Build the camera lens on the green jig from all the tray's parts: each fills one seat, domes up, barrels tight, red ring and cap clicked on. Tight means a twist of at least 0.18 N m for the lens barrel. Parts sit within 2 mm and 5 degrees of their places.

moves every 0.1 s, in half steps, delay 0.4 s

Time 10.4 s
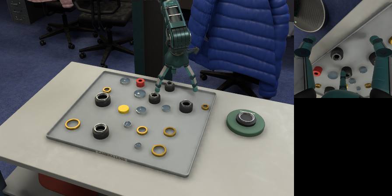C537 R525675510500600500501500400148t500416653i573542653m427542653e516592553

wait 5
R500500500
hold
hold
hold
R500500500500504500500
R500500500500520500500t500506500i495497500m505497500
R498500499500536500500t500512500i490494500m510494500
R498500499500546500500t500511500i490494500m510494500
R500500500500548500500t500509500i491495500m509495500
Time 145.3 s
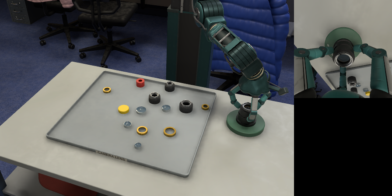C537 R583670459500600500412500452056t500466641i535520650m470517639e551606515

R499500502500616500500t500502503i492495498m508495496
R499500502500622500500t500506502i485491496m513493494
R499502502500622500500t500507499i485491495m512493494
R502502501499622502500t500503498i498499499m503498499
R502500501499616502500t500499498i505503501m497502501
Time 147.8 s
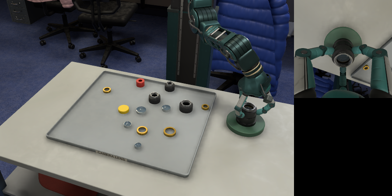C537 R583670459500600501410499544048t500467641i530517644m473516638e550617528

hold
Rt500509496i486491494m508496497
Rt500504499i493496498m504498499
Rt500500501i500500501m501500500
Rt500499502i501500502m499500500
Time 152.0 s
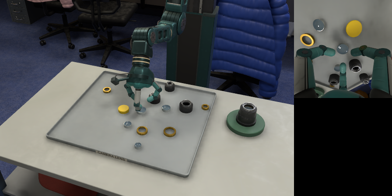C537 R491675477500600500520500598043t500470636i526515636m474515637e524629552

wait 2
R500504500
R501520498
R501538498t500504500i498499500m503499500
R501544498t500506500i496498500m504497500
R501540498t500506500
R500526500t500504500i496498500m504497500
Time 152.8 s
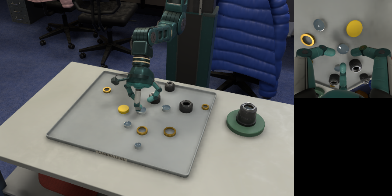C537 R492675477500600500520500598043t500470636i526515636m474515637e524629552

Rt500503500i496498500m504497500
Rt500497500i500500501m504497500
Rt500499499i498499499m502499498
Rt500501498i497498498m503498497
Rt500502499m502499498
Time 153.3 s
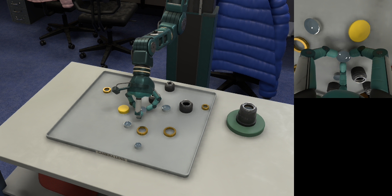C537 R492684476500600500520500598033t500476636i523513636m479512637e524629553

R501498498t500501500i498499499m501499499
R510474497500496500500
R524448496500492500500
R549432490500486500500t500501500i498499500m502499500
R572430485500480500500t500501500i498499500m502499500
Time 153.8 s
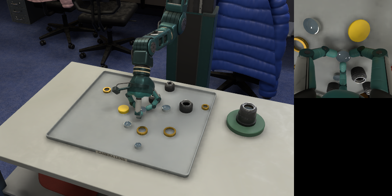C537 R492684477500600500520500598032t500475635i522513636m480511636e524630553

R590436482500474500500t500504501i497498501m503498501
R597448479500470500500t500504501i497498501m503498501
R601456478501468498500t500504501i497498501m503498501
R601460478501470498500t500504500i496498500m504498500
R586470481501476498500t500504500i496498500m504498500
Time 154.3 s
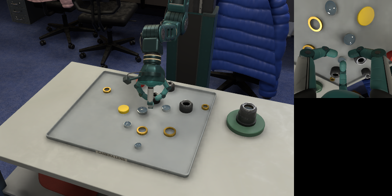C537 R503670474500600499508501600028t500476636i520511635m482510635e526630552

R546486490501486498500t500504500i496498500m504497500
Rt500504500i496498500m504498500
Rt500504500i496498500m504497500
R499500502500500500500t500505500i496498500m504497500
R500500500t500505500i496498500m504497500
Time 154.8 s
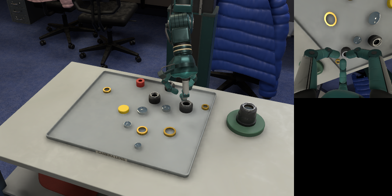C537 R527660469500600500484500599015t500483637i515508636m487507636e532628547

Rt500505500i496498500m505497500
Rt500505500i496498500
R493488502500502500500t500494500i505503500m493504500
R479468504500504500500t500487500i510506499m488507498
R451466510500512500500t500483500i515508499m484509499
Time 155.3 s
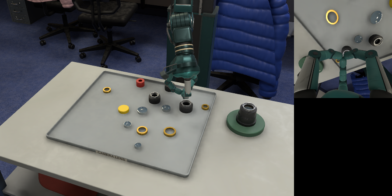C537 R528660470500600500483500598002t500490637i509505636m493504637e533628547

R421486517500520500500t500484500i514508500m485509500
R400512521500524500500
R396534523500524500500t500495499
R403552521500522500500
R414564519500520500500
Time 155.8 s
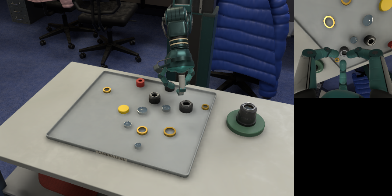C537 R521655471500600500488500599027t500477637i519511636m482511636e531628545

R433564514499516502500
R460556509500510503500
R484542505
R496528502
R500516500
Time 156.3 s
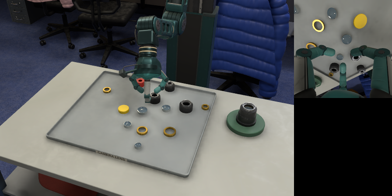C537 R498664475501600500507500600043t500469636i526515636m474515637e524629550

hold
R500502500
hold
hold
R501522498
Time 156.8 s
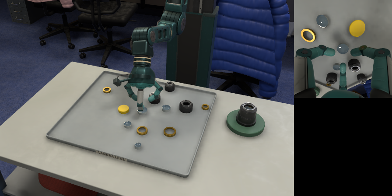C537 R493675477500600500511500599044t500469636i526515636m474515637e524629552

R500542497
R501550498
R500544500
R500528500
hold
Rt500498501m501500500
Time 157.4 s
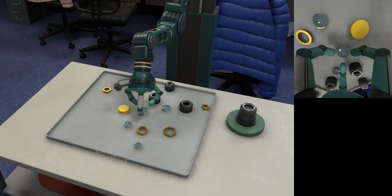C537 R493679476500600501511499599044t500469636i526515636m474515637e524629552

Rt500502499i495497498m505497498
hold
hold
Rt500502500i497498500m503498500
Rt500502500
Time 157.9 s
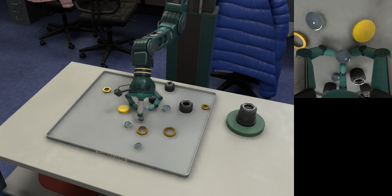C537 R493685476500600500511500599043t500469636i526515636m474515636e524629553

hold
Rt500502499i497498499m503498499
R503496500t500503499
R510474497498496499500
R522448494498494499500
R547432491500486500500
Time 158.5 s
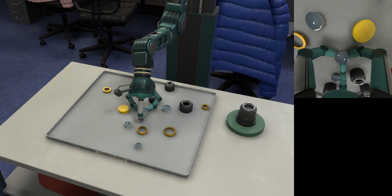C537 R493685476500600500511500599034t500472636i521512636m479512635e524629553

R572430485502480501500
R589438481500474500500
R597446479501472498500
R600456479501472498500
R601460478500472500500
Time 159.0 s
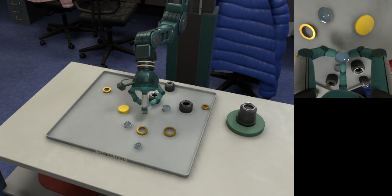C537 R498676475500600500506500600033t500473636i521512636m479512636e525630552

R603466479500470500500
R606470478501470498500
R606474478501470498500
R607476477501470498500
R608480478501472498500
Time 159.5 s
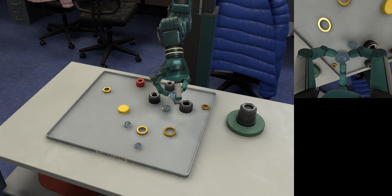C537 R522662470499600500482500598033t500473636i521512636m479512636e531629548

R608484478498472499500
R608488478498472499500
R607492477498474499500
R606500478501476498500
R596510481501478498500
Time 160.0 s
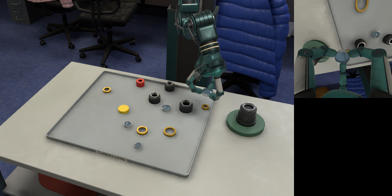C537 R550656465499600501456499590033t500473636i521512636m479512636e539626540

R569522486498484499500
R539528492498492499500
R515524497
R503516500
R497510500
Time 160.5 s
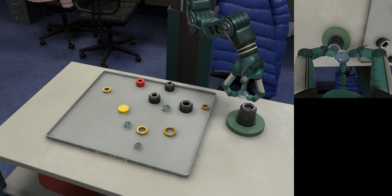C537 R578655460499600501437499577033t500473636i521512636m479512636e550620532

R498506499
hold
R500502500
hold
R499500502
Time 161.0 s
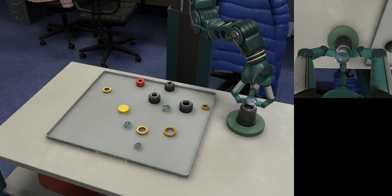C537 R583660459499600500434499575033t500473636i521512636m479512636e552619532

hold
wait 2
R497510500
R495520503
R495522503
R497516500t500501500i497499499m503499499
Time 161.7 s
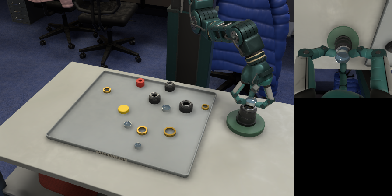C537 R583661458500600500434500575033t500473636i521512636m479512636e552620532

Ri499500500m501500500
Rt500499500i501500500m499500500
Rt500498500i501501500m499501500
Rt500497500i502501500m498501500
Rt500497500i502501500m498501500
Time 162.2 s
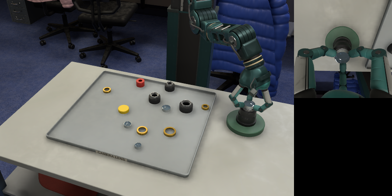C537 R582665459500600500434500575033t500473636i521512636m479512636e551620533

Ri502501500m498501500
Rt500498500i502501500m498501500
Rt500500501i502501500m498501500
R500498500
R500496500
R500496500t500501500m499501500
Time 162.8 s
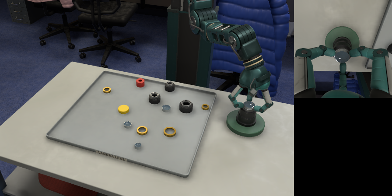C537 R582665459500600500434500575040t500469636i524514636m476514636e551620533

Ri501501501
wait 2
R486478499500502500500t500497500i502501500m498501500
R468458495500506500500
R439456490500512500500t500498500
R414468486500518500500i501501500
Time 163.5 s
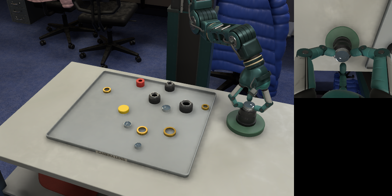C537 R582665459500600500434500575042t500470636i526515637m474515636e551620533

R398484484500522500500
R393496485500522500500
R393506485500522500500
R395512484500522500500
R398518484502522501500
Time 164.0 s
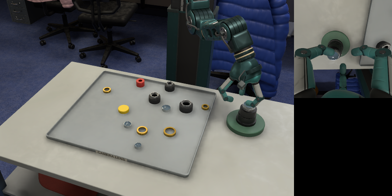C537 R571657457500600500440500580047t500468636i527516637m473516636e547620532

R400522482502522501500
R398528484500520500500
R401534486499520502500
R410542488499518502500
R423548488499516502500
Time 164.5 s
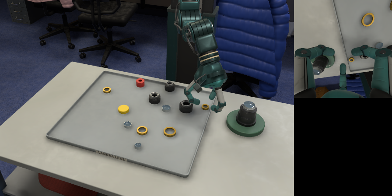C537 R544658453500600500458500591047t500468636i528516637m473516636e536621531

R451546492
R475538496499504502500
R493526499
R500516500
R502508501
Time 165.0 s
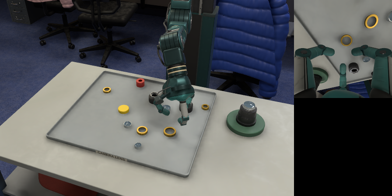C537 R520668449501600500474500596047t500468636i528516637m472516636e527619530

R500504500
hold
hold
hold
R500520500
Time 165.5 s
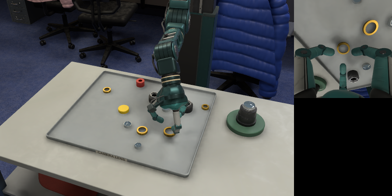C537 R517675448500600500475500597047t500468636i528516637m472516636e526619530

R500542500
R500550500
R500542497
R500530500
R500516500
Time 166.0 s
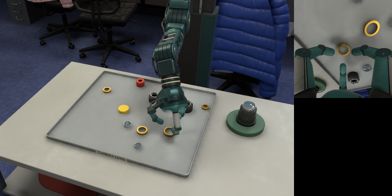C537 R516676448500600500475500597047t500468636i528516637m472516636e526619530

hold
Rm499500501
hold
R502506501501502498500t500502501i498499501m502499501
Rt500504501i496498501m504498501
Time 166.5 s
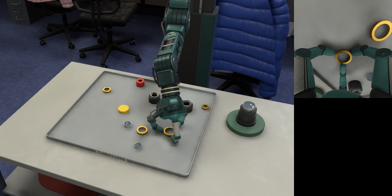C537 R516685448500600500475500597047t500468636i528516636m473516636e526618529

Rt500504500
Rt500505500i496498500m504498500
Rt500502500i500500501m500500501
R499506502t500506497i491495496m509495496
Rt500512493i483490489m517490489
Rt500517490i477487483m523487483
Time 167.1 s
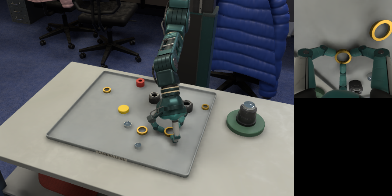C537 R516685448500600500476500597040t500472636i525514636m475514636e526618529

hold
Rm521488485
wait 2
R512478504500496500500
R526450505500490500500
R551430507500482500500
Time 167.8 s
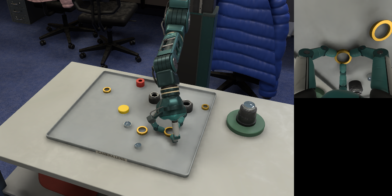C537 R516685448500600500476500597037t500473636i524514635m477513635e526618529

R573426511502476501500
R589430513502470501500
R595438515501466498500
R597446515501464498500
R600450515501464498500
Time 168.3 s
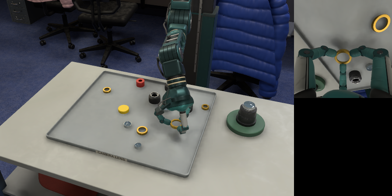C537 R524675449500600499467501594037t500473636i524514635m477513635e528620531

R603456514501464498500
R605460516501464498500
R605466516501462498500
R607472515501462498500
R605484516500462500500
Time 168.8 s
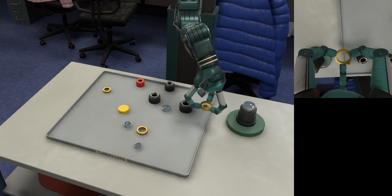C537 R549660453500600499440501580037t500473636i524514635m477513635e536621531

R597496515500464500500
R570514511501474498500
R539528505501486498500
R513526503
R502518501
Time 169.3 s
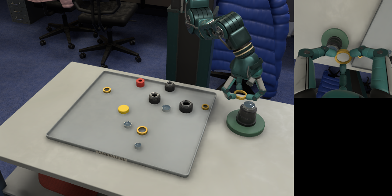C537 R576653457500600499417500556037t500473636i524514635m477513635e546618528

R499510502
R500506500
hold
hold
hold
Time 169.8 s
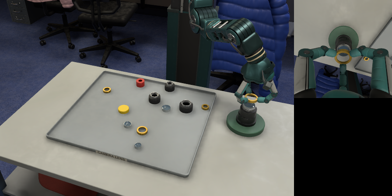C537 R583658459500600500412500548037t500473636i524514635m477513635e550617528

hold
R497510500
R497522500
R497526500
R498522499
R500516500
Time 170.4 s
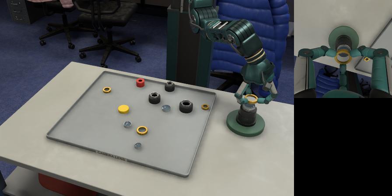C537 R583659458501600500412500548037t500473636i524514635m477513635e550617528

R500514500t500513492i483490489m517491489
Rt500504498i493496497m506497497
Rt500499500i500500501m500500501
Rt500498500i501500500m499501500
Rt500498500i501501500m498501500
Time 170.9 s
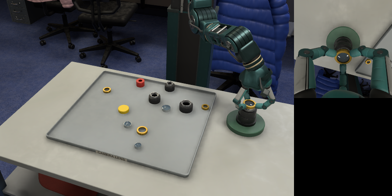C537 R583664458501600500412500548037t500473636i524514635m477513635e550618529

Rt500498500i502501500m498501500
Rt500497500i503502501m497502500
hold
Rt500498501m498501501
hold
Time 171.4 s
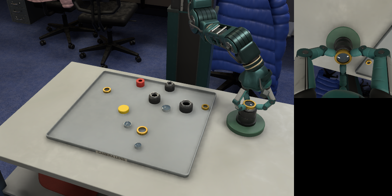C537 R583665458501600500412500548041t500471636i525515636m475514636e550618530

Rt500499501m499501501
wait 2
R496472502t500496505i504502506m496502506
R488446506t500497505
R461438518500504500500t500498503
R431450530500506500500
R411474539500508500500
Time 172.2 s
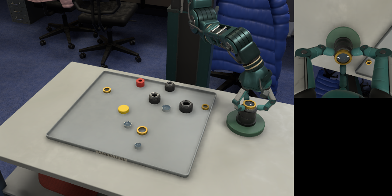C537 R583665458501600500412500548048t500468637i528516637m472516637e550618530

R400496544502508501500
R399516545502510501500t500499501
R402526545502512501500
R404536545502512501500t500499501
R407542541502512501500
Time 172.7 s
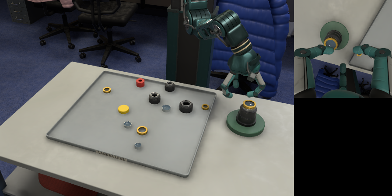C537 R571653464501600499414501551056t500465641i532518643m468518643e544621533

R415550538502512501500
R423554534502512501500
R449552523502510501500
R473542512
R489530504
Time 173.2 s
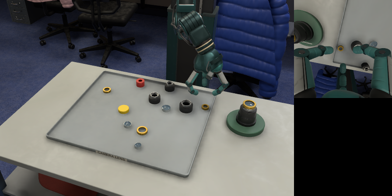C537 R547659474501600499419501558056t500464642i532518643m468518643e534628546

R497518500
R501510498
hold
R500502500
hold
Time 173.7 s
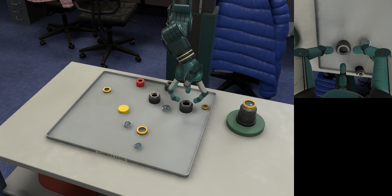C537 R533671480500600500424500565056t500464642i532518643m468518643e532631554

hold
hold
R500520503
R502540504t500502498i498499496m502499496
R500550503t500505494i496497494m504498494
R500544500m504498495
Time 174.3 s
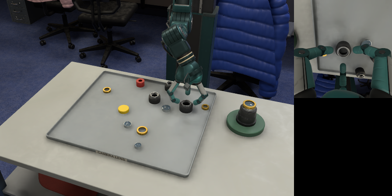C537 R533673480500600500424500564056t500464642i532518643m468518643e532631554

R500526500i496498497m504498497
R502510501t500499502i501500501m504498499
Rt500497505i499500500m501500500
Rt500501503i495497498m504498498
Rt500506499i490494495m508496496
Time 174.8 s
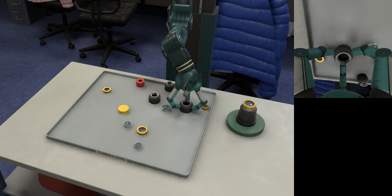C537 R533682480500600500424500564048t500468637i528516637m472516637e532631556

Rt500508497i489493494m510494495
R501494498
R505472497
R516446492500496500500i491495496m508495496
R535426484500486500500
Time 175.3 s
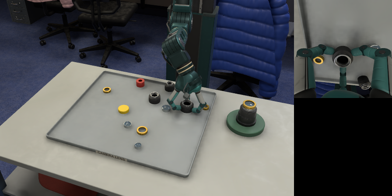C537 R533683480500600500424500564045t500467641i527515636m474515636e532631556

R555418475500478500500
R571422467500468500500
R580432463500458500500
R585444462501450498500
R586450461501442498500
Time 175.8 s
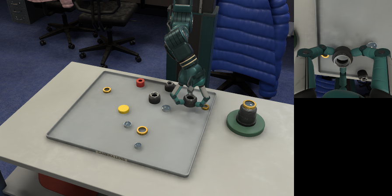C537 R537674479500600500421500561044t500468640i526515636m475515636e533630553

R584460461500438500500
R580468463500436500500
R573476468501436498500
R567482469501436498500
R563490471500434497500
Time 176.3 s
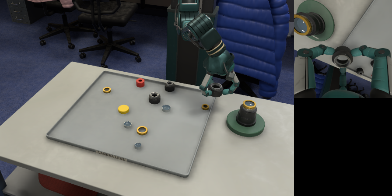C537 R555658471500600500405500532044t500468640i526515636m475515636e538623536

R558500474498436499500
R544514483500452500500
R529524489500470500500
R512524494500486500500
R502516497
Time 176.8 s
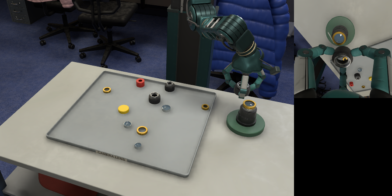C537 R577651461500600500405500468044t500468640i526515636m475515636e548609518

R498508499
R497504500498500499500
hold
hold
hold
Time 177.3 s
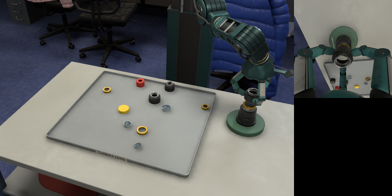C537 R583656458499600500417500445044t500468640i526515636m475515636e553602512

R498514499t500509496i490494495m510494495
R496528499i489494495m510493495
R496534499t500510496
R497530500
R500524500
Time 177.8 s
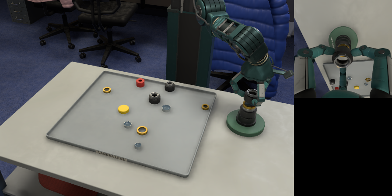C537 R583656458500600500417500445044t500468640i526515636m475515636e552602513

R500516500500508500500t500509496
R500510500500544500500
R499504502500584500500
R500504503500606500500
R500504503500612500500
